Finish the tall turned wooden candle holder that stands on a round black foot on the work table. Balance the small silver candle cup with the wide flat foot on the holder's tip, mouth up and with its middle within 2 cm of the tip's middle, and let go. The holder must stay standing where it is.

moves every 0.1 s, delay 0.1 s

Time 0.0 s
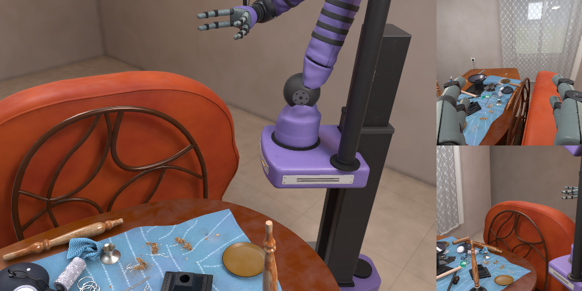C531 R500572541432507427427500568126t518426647i518574647m482574647r482426647e592531531

hold
R493498499502498498500t500506500i500494500m500494500r500506500
R481496497505496496500t500512500i500489500m500489500r500511500
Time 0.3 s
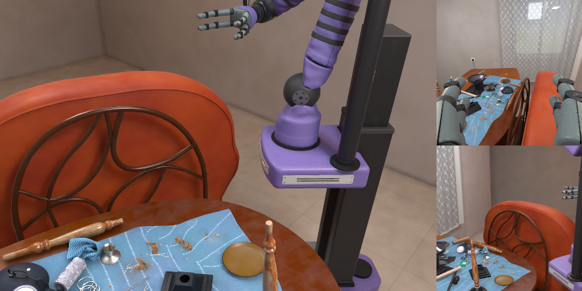C531 R500572541432508427427500568126t518426647i518574647m482574647r482426647e592531531

R471500488506495494500i500489500m500489500r500511500
R467507477507496493500t500509499i500489499m500489499r500511499
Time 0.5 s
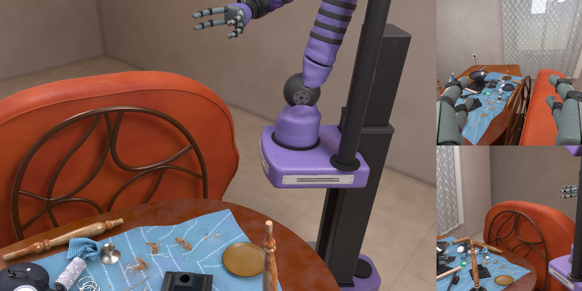C531 R495572540435514425424500565115t518435647i518566647m482566647r482434647e590530532

R466513469507497493500t500506500i500489500m500489500r500511500
R467517465506498493500t500505500i500489500m500489500r500511500
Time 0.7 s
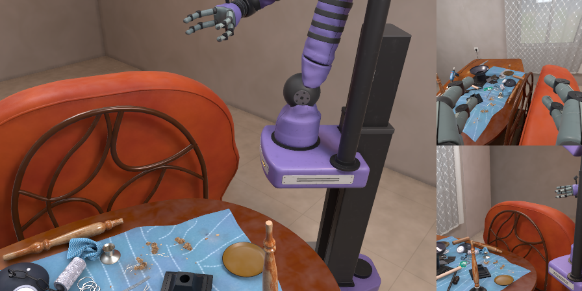C531 R487574534439521424422501563104t518440647i518559647m482559647r482441647e586529533

R469520463506498493500t500506500i500488500m500488500r500512500
R472521461506499494500t500507500i500489500m500489500r500511500
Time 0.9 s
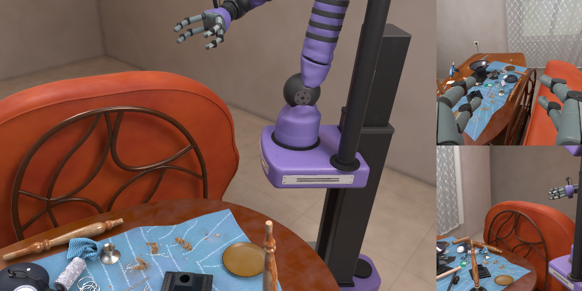C531 R480578525442528424421502561094t518443647i518553647m482553647r482447647e583528533

R474522461506500494500t500508500i500489500m500489500r500511500
R475523461506500494500t500508500i500488500m500488500r500512500
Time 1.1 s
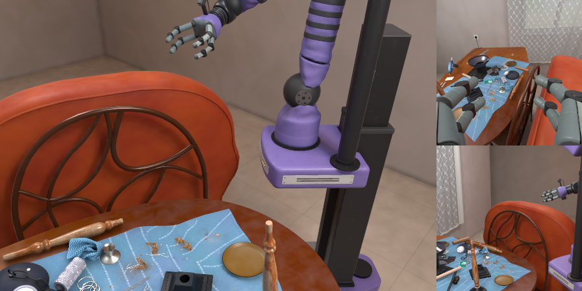C531 R474583517444534424420503560083t518447647i518546647m482546647r482454647e579528534

R477524460506501495500t500508500i500495500m500495500r500505500
R480525459505501495500t500509500i500495500m500495500r500505500
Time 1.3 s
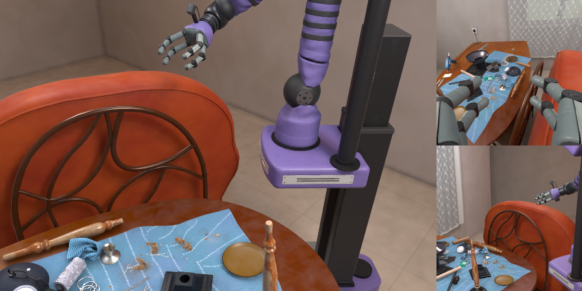C531 R468589508446540426420504560072t518452647i518540647m482540647r482460647e575527533

R483525459505501495500t500509500i500496500m500496500r500504500
R483526459506502495500t500505500i500499500m500499500r500501500
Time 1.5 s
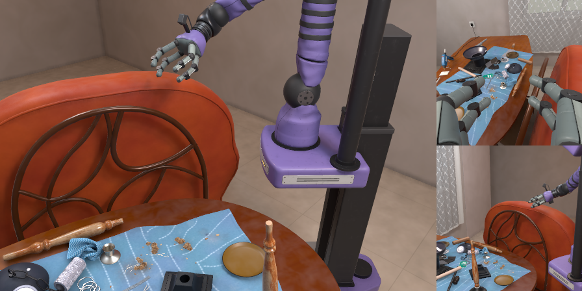C531 R464594499448545428421505561065t518458647i518538647m482538647r482462647e571527533

R484527458506502496500t500508499i500485498m500485498r500515498
R486528458505502496500t500502500i500499500m500499500r500501500
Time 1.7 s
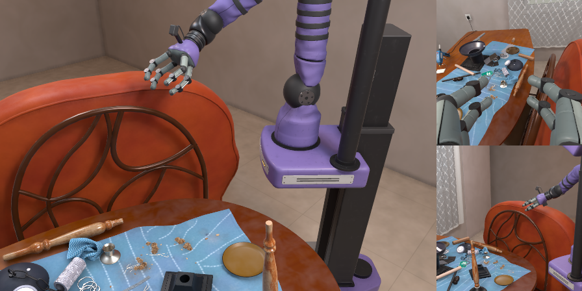C531 R461600489448550431422505562059t518461647i518536647m482536647r482464647e566527532

R486529459505503495500t500507499i500490498m500490498r500510498
R485531462506503495500t500500501i500505501m500505501r500495501
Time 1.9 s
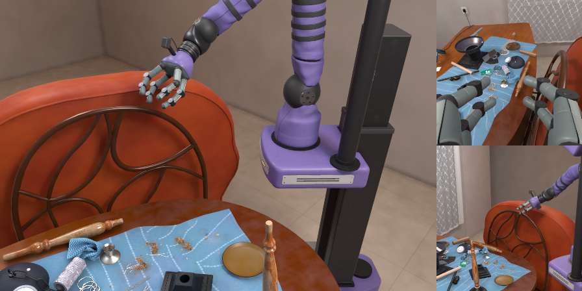C531 R458607480449554433423505563050t518464646i518530646m482530646r482470646e560527530

R484534465506503496500
R483537467506504496500i500506501m500506501r500494501
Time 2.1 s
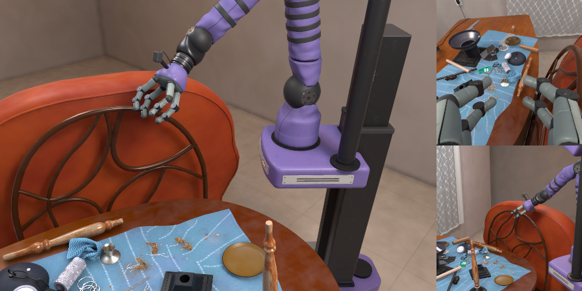C531 R454614472450559437424505565049t518466647i518530646m482530646r482470646e553528528

R483539469506504495500
R484539469506504495500
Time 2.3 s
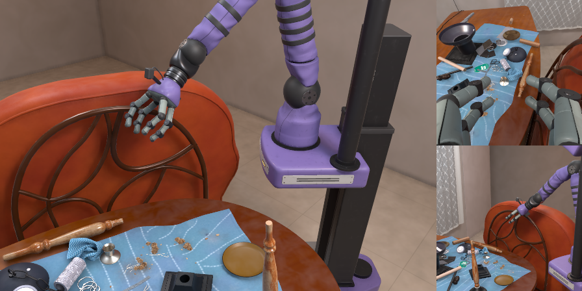C531 R450623464450564441426505567054t518465647i518534647m482534647r482466647e545530524

R484538469506504496500
R485538469506504496500
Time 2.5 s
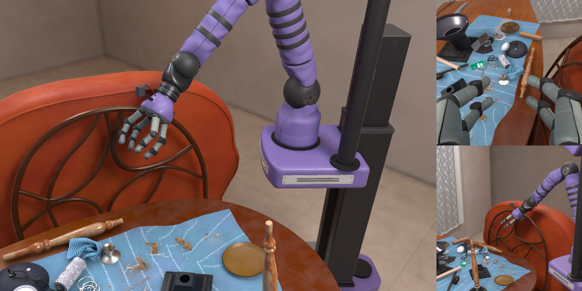C531 R447631457451568445428505570055t518465647i518535647m482535647r482465647e536533520

R486539469505504496500
R486539470505504496500
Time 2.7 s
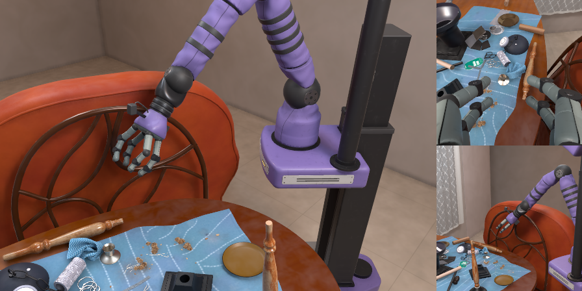C531 R444640451452572450431504572055t518465647i518535647m482535647r482465647e528537514

R486539469506504497500
R486538470505505497500
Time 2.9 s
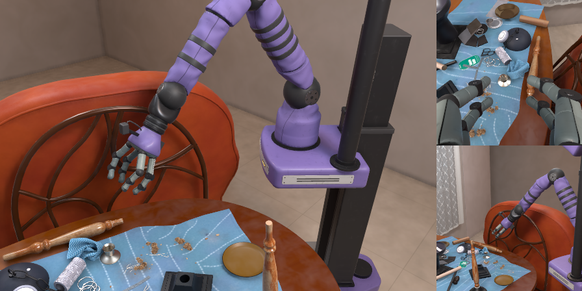C531 R441649444453576454433503574055t518465647i518535647m482535647r482465647e520542508

R489535472504504497500e465531489
R490531476504503498500e467530495
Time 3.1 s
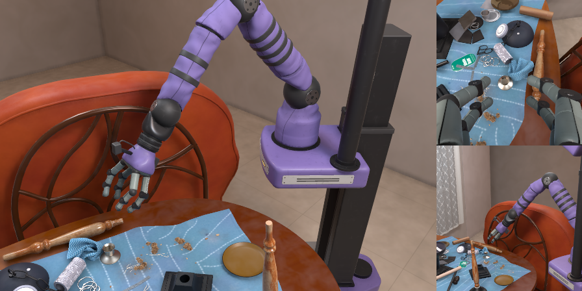C531 R438658437454578459436502576055t518465647i518535647m482535647r482465647e513549503

R491524481503503499500e477525491
R495518484502502499500e486519489
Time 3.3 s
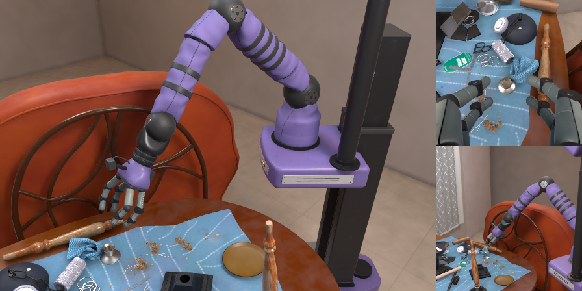C531 R436665432454580462437501578055t518465647i518535647m482535647r482465647e505556502

R497510491501501499500e493512492
R498504497e498505496
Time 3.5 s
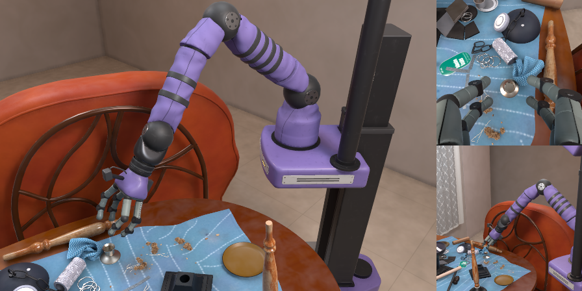C531 R435669429454581464439500579055t518465647i518535647m482535647r482465647e502560500

Re500501499
hold
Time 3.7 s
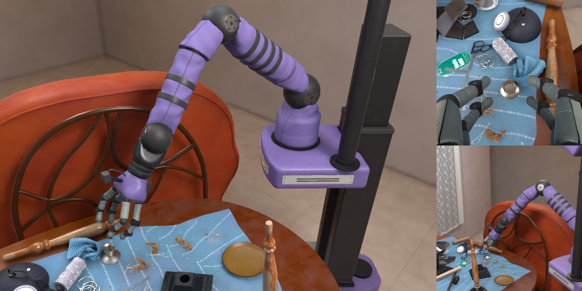C531 R435669429454581464439500579055t518465647i518535647m482535647r482465647e501561499

hold
hold
R496506497t500504500i500496500m500496500r500504500
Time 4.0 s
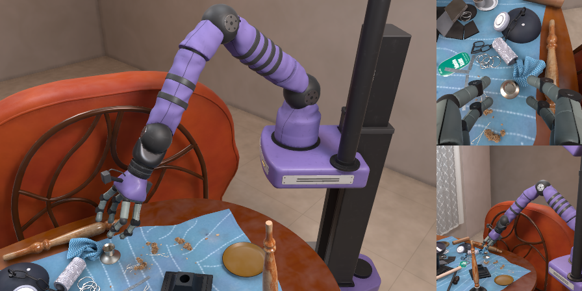C531 R434669429454581464439500579055t518465647i518535647m482535647r482465647e501561499

R491513494t500505499i500494499m500494499r500506499
R489520492t500515496i500479495m500479495r500521495
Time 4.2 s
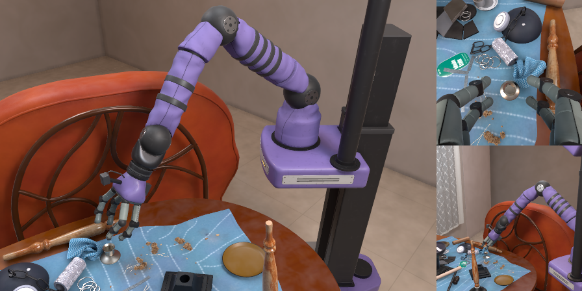C531 R433671428454581464439500579052t518466647i518534647m482534647r482466647e501562498

R490522492t500502500i500498500m500498500r500502500
R492521493t500499501i500502501m500502501r500498501
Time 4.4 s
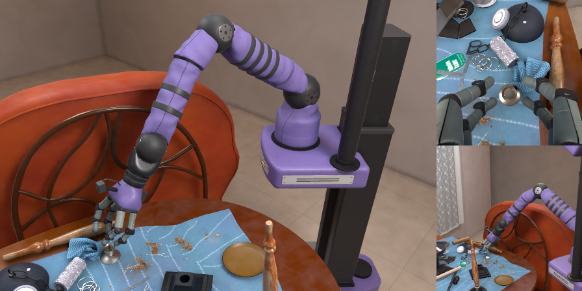C531 R431676426454582464439500579034t518474645i518524645m482524645r482476645e498566496

R494518495
R496513498t500498500
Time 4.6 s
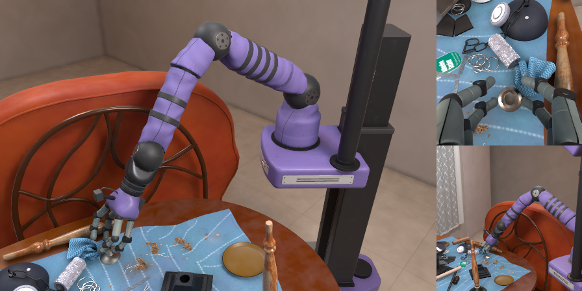C531 R429681425455582464439500579041t518471647i518528646m482528646r482472646e496571494

R499510499
R500505500
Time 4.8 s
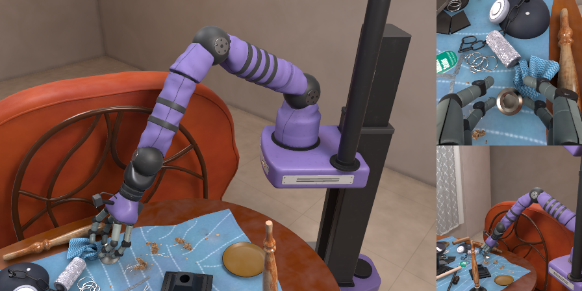C531 R429684425454582464439500579044t518470647i518530647m482530647r482471647e496573492

hold
hold
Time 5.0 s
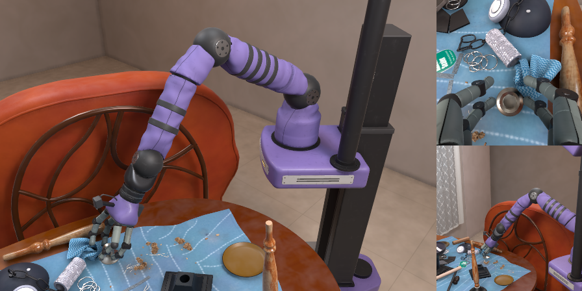C531 R429685425454581464439500579044t518470646i518530647m482530647r482470647e496574490

hold
R501501499t500502500i500497500m500497500r500503500
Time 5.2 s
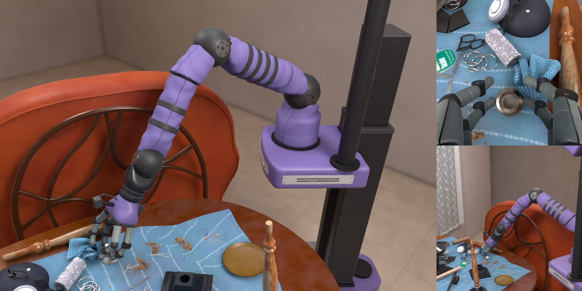C531 R429684425454581464439500579044t518470646i518530647m482530647r482470647e496574490

R501503500t500505500i500495500m500495500r500505500
R500503500500501500500i500495500m500495500r500505500
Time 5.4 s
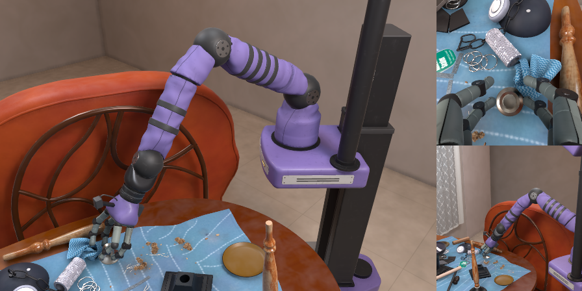C531 R429685424454581464438500579042t518471646i518529647m482529647r482471647e496574490

Rt500505500i500495500m500495500r500505500
Rt500504500i500495500m500495500r500505500
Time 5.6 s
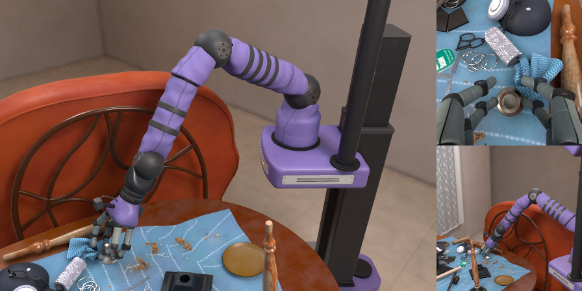C531 R429686424454581465439500579035t518474646i518525647m482525647r482475647e497574489

Rt500504500i500495500m500495500r500505500
Rt500504500i500495500m500495500r500505500
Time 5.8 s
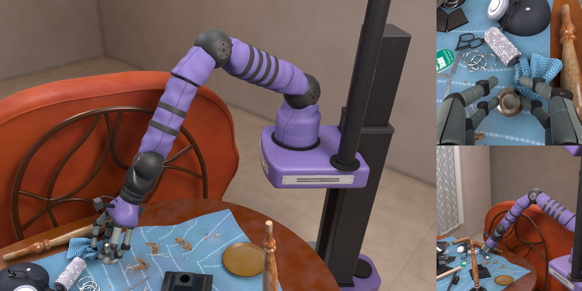C531 R429686425454581465439500579030t518477646i518523647m482523647r482477647e497574489

Rt500504500i500495500m500495500r500505500
Rt500504500i500495500m500499500r500501500
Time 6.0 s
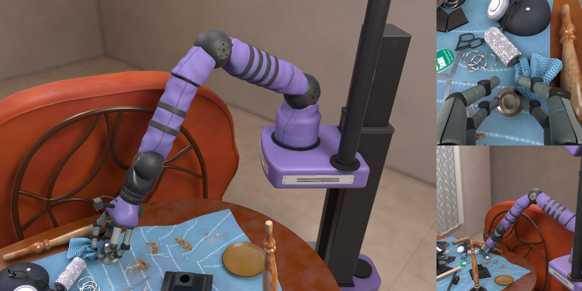C531 R429686425454581465439500579025t518479646i518520647m482521647r482479647e497574489

Rt500504500i500495500m500500499
Rt500504500i500495500m500500499r500500499
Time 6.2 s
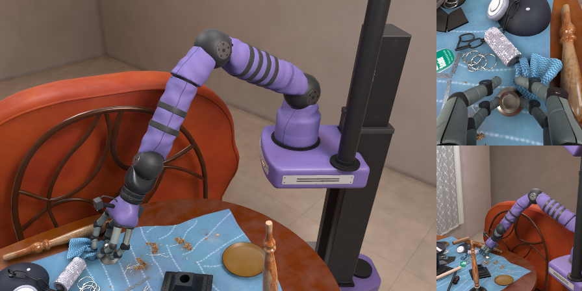C531 R429685425454581465439500579020t518482646i518517647m482521647r482479647e497574489

Rt500504500i500495500
Rt500504500i500495500
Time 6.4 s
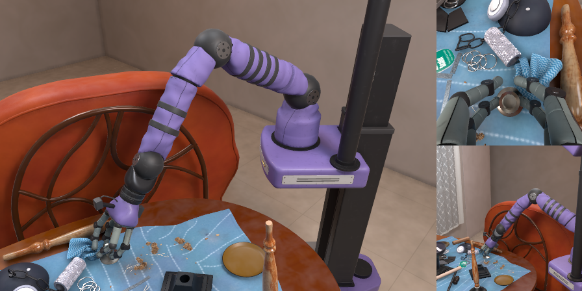C531 R429685425454581465439500579015t518484646i518514647m482522647r482479647e497574489

Rt500504500i500495500
Rt500504500i500495500
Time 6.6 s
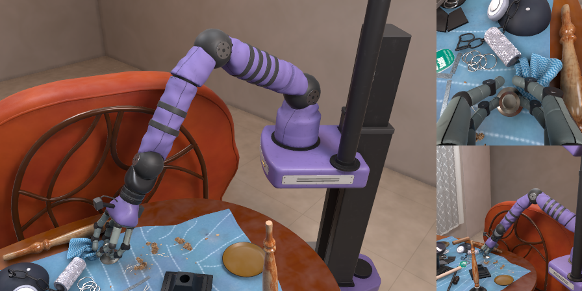C531 R429685425454581465439500579009t518486646i518512647m482522647r482479647e497574489

Rt500504500i500495500
Rt500504500i500495500
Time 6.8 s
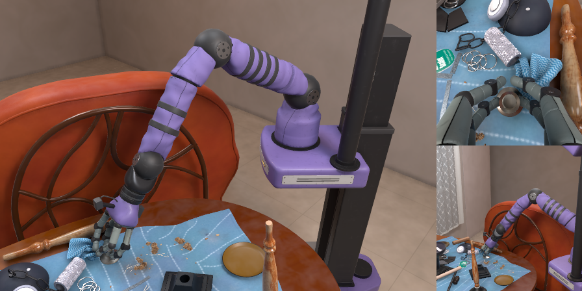C531 R429686425454581465439500579004t518489646i518509647m482522647r482479646e497574489

Rt500504500i500496500
Rt500504500
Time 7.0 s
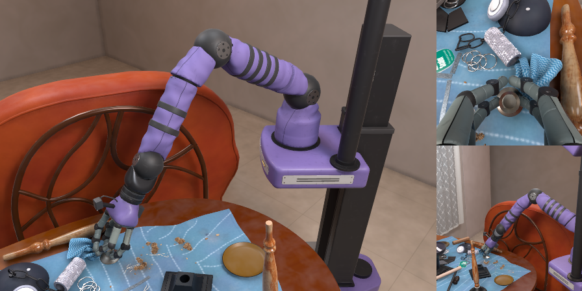C531 R429686425454581465439500579000t518491646i518506647m482522647r482479646e497574489

Rt500501500i500498499
Rt500503498i500493496m500494498r500506498
Rt500502498i500494497m500495499r500505499
